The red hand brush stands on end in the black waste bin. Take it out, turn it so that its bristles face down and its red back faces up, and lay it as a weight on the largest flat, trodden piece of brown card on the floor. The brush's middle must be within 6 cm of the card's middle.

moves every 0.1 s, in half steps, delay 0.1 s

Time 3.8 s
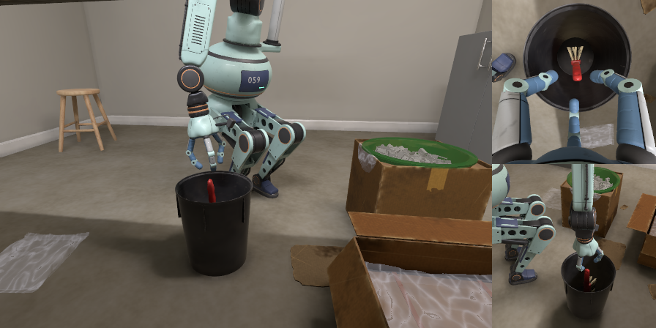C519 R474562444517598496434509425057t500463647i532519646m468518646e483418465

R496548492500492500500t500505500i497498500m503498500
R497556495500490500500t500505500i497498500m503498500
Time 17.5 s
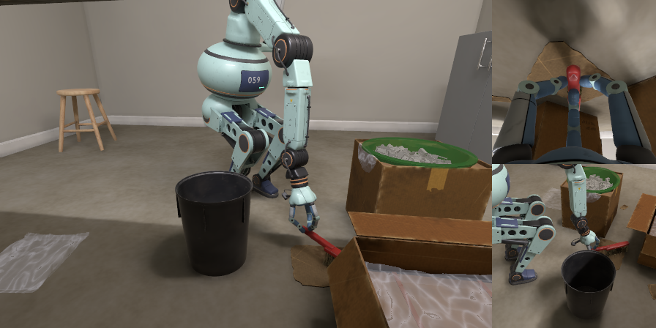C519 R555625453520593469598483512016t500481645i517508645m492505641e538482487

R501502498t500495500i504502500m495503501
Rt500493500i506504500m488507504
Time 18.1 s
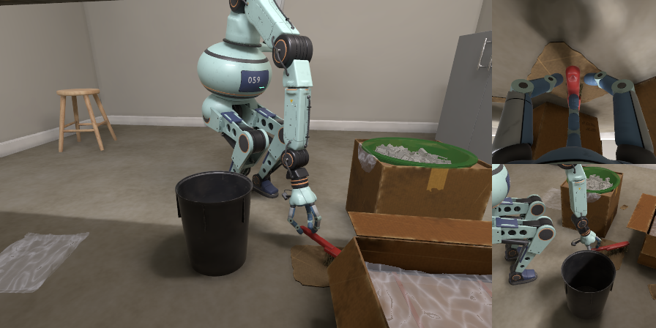C519 R555626453519593469598484512039t500472646i524513646m476513645e538482487

R503466497t500494500m497502500
R504448493t500492500i508504500m495503499
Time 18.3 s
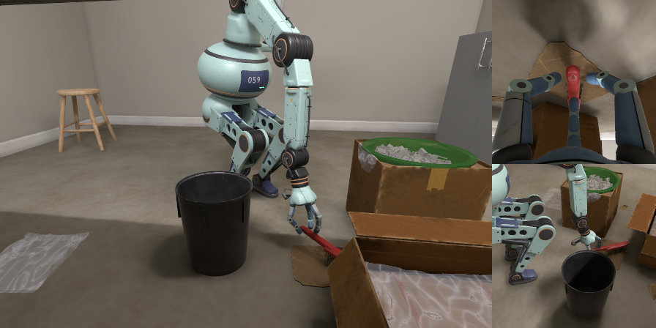C519 R555624453519593469598484512050t500467646i527516646m470518647e538480486

R505438491i506503500m496502500
R505430491t500491500i508505500m492504500
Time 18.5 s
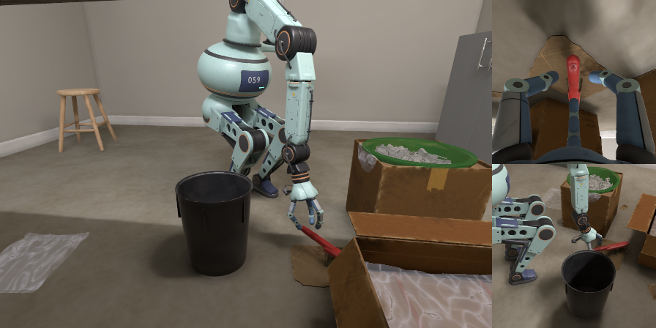C519 R556619452519593469598484512056t500464646i531518647m468518647e540475483

R507428490t500495500i505503500m495503500
R508428488t500492500i507504500m493504500
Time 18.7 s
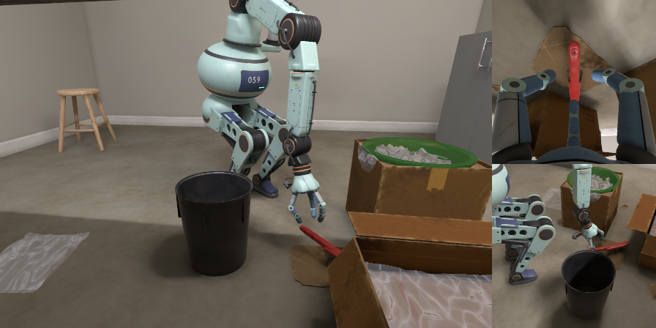C519 R556611451519593469598484512065t500459646i535520647m465520647e542467479

R507432490t500495500
R505448491t500494500i505503500m495503500
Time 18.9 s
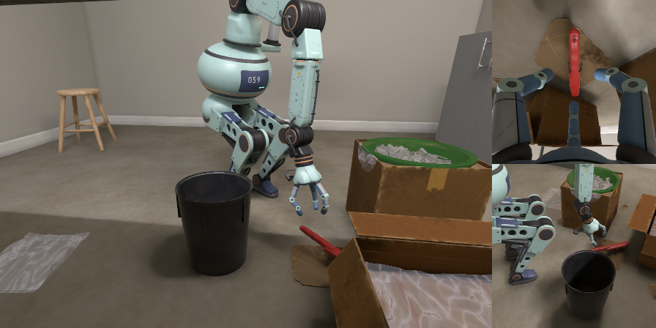C519 R557603450519593469598484512073t500455646i538522647m461522646e544458477

R504466493
R503482497
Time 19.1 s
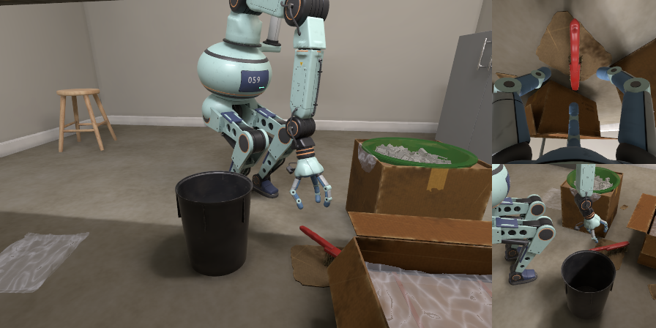C519 R558597449519593469598484512080t500452646i542524647m458524647e545452475

hold
hold
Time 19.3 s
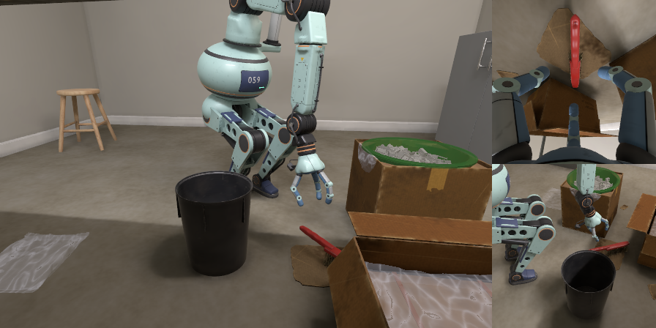C519 R558595449519593469598484512084t500450646i543525647m457525646e545450475

hold
hold
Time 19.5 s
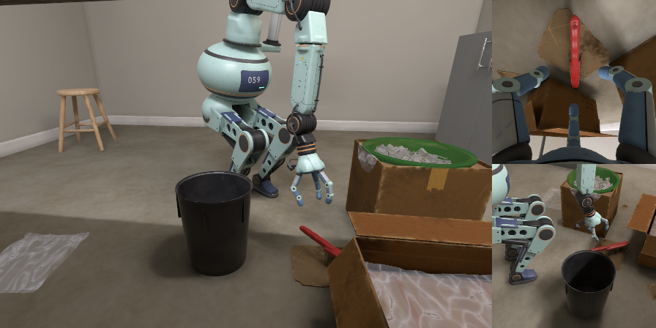C519 R558595449519593469598484512084t500449646i543525647m457525646e545450475

hold
hold
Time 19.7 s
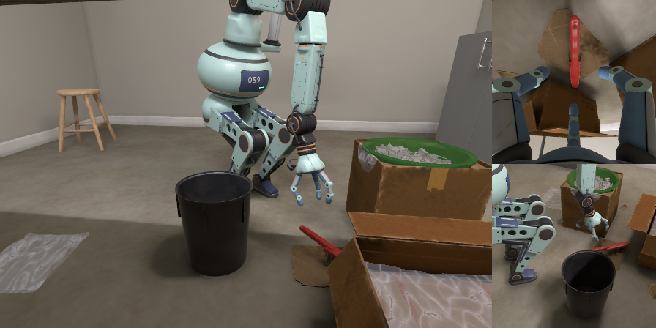C519 R558595449519593469598484512084t500449646i543525647m457525646e545450475

hold
hold
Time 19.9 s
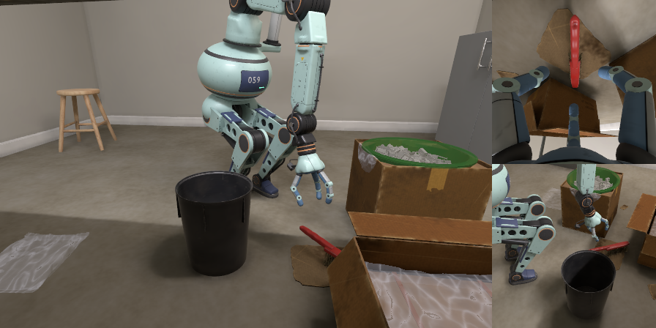C519 R558595449519593469598484512084t500449646i543525647m457525646e545450475

hold
hold
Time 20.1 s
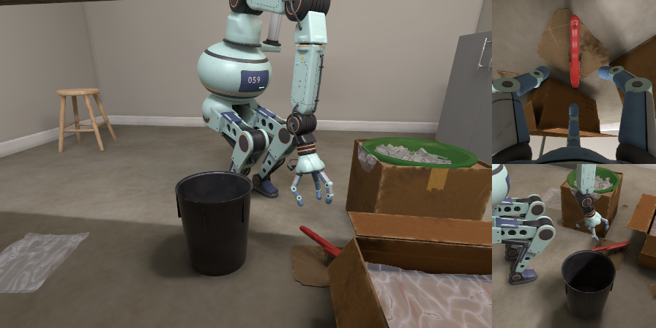C519 R558595449519593469598484512084t500449646i543525647m457525646e545450475

done
